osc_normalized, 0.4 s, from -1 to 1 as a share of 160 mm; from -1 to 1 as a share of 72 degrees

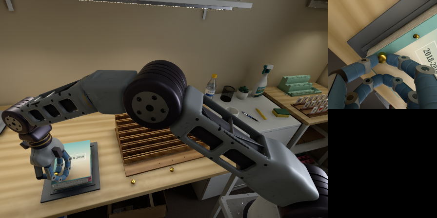R 928 -263 872, -12 5 -99, -41 -91 0, 9, tips 17 -12 146, 18 13 146, -18 5 145, -18 -5 145. Base. Camera 693 164 1458, -19 -79 -58, -98 16 10

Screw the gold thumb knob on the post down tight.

[0.015, 0.019, 0.003, 0.001, 0.000, -0.195, 1.00, 0.000, -0.007, 0.004, 0.000, 0.000, 0.000, 0.000, 0.000, 0.000, 0.000, 0.000, 0.000, 0.000, 0.000, 0.000]
